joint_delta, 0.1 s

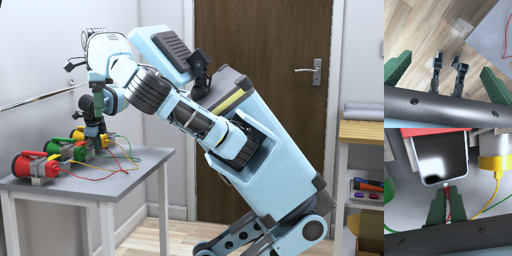R joints 138 53 -101 97 -98 105 -119, 546 -393 63, -6 -39 -92, -32 -86 39, 8. L joints 163 23 -88 82 -58 109 -114, 492 106 322, 0 0 -100, 0 -100 0, 110. Torso joints 241. Base. Camera 381 1585 621, -11 -96 -24, -99 12 -1

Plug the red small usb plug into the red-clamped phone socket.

R499500500496498498497492
